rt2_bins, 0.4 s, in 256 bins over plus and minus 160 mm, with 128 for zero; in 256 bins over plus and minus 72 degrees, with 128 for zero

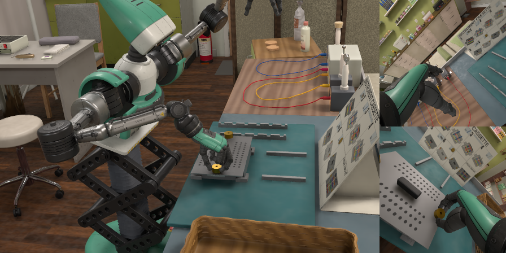R 474 -272 72, 0 -1 -100, 96 26 0, 22, tips 15 28 124, 24 66 125, 5 63 125, -10 42 57, -22 42 51. L 480 280 410, 0 0 -100, -100 0 0, 96, tips 15 12 123, 21 -106 124, 4 -106 125, -13 -107 122, -28 -104 102. Base. Camera 893 -1366 765, -37 82 -43, 92 38 -8

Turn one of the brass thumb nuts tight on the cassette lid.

0 127 128 128 129 128 46 237 128 126 129 128 129 128 128 129 129 128 129 127 128 128 128 128 128 128 128 128 128 0 128 128 128 128 128 128 128 128 128 128 128 128 128 128 128 128 128 128
